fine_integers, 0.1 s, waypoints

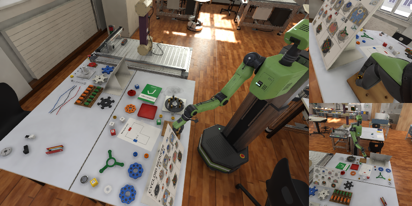R 647 -82 763, 2 21 -98, 99 -12 0, 3, tips 15 34 124, 16 60 125, 7 44 71, -10 40 63. Base. Camera 1090 397 1789, -29 -61 -74, -92 40 3
64713,-8178,76318,-22367,-19855,-2360,270,1521,3414,12395,1601,5992,12478,662,4376,7127,-1001,4031,6308,0,0,0

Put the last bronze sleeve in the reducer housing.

64637,-8306,77507,-22402,-19850,-2342,94,1621,4114,12195,1701,5392,12278,662,4376,6827,-1001,4031,6008,1,-2,-1
